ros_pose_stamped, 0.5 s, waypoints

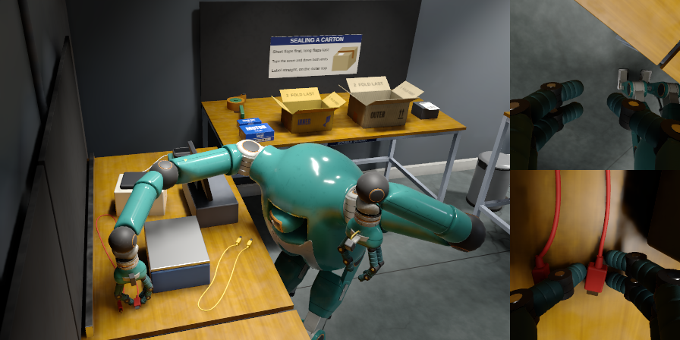R 639 -171 18, -11 -2 -99, -91 41 9, 17, tips 0 -17 145, 12 17 147, -12 17 147. L 354 369 277, 1 1 -100, 0 -100 -1, 21, tips 0 20 145, 12 -19 146, -12 -19 146. Base. Camera 1223 760 1050, -67 -57 -48, -66 75 4
right_pose: {position: {x: 0.6389, y: -0.1713, z: 0.0182}, orientation: {x: 0.542, y: -0.839, z: -0.020, w: 0.051}}
right_gripper: {position: 0.0166}
right_thumb: {thumb_x: 0.0000, thumb_y: -0.0168, thumb_z: 0.1451}
right_index: {index_x: 0.0115, index_y: 0.0169, index_z: 0.1468}
right_middle: {middle_x: -0.0115, middle_y: 0.0169, middle_z: 0.1471}
left_pose: {position: {x: 0.3541, y: 0.3695, z: 0.2770}, orientation: {x: -1.000, y: 0.000, z: -0.003, w: 0.003}}
left_gripper: {position: 0.0215}
left_thumb: {thumb_x: 0.0000, thumb_y: 0.0200, thumb_z: 0.1453}
left_index: {index_x: 0.0115, index_y: -0.0186, index_z: 0.1463}
left_middle: {middle_x: -0.0115, middle_y: -0.0186, middle_z: 0.1463}
base: {forward: 0.0000, left: 0.0000, turn_left: 0.000}

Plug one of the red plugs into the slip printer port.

right_pose: {position: {x: 0.6389, y: -0.1713, z: 0.0122}, orientation: {x: 0.541, y: -0.840, z: -0.004, w: 0.048}}
right_gripper: {position: 0.0000}
right_thumb: {thumb_x: 0.0000, thumb_y: -0.0071, thumb_z: 0.1417}
right_index: {index_x: 0.0115, index_y: 0.0082, index_z: 0.1436}
right_middle: {middle_x: -0.0115, middle_y: 0.0073, middle_z: 0.1435}
left_pose: {position: {x: 0.3548, y: 0.3692, z: 0.2774}, orientation: {x: -1.000, y: 0.000, z: 0.000, w: 0.000}}
left_gripper: {position: 0.0222}
left_thumb: {thumb_x: 0.0000, thumb_y: 0.0199, thumb_z: 0.1453}
left_index: {index_x: 0.0115, index_y: -0.0187, index_z: 0.1463}
left_middle: {middle_x: -0.0115, middle_y: -0.0187, middle_z: 0.1463}
base: {forward: -0.0004, left: 0.0003, turn_left: 0.000}
